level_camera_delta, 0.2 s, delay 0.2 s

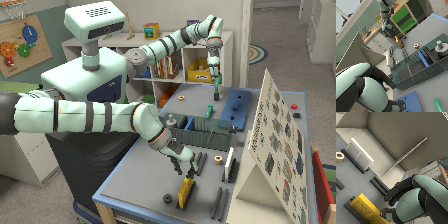R -10 495 474, -1 100 1, 92 1 -38, 12, tips 13 27 105, 20 51 105, 6 52 105. L 133 403 870, 0 100 0, 5 0 100, 16, tips 13 -19 104, 13 -60 105, 6 -37 62. Base. Camera 1364, -6 52 85, 99 11 0

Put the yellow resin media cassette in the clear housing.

R500523503500501499507t500496500i500505501m499504501 L500500500500500500501t500501500i499499501m500500500 B500500500
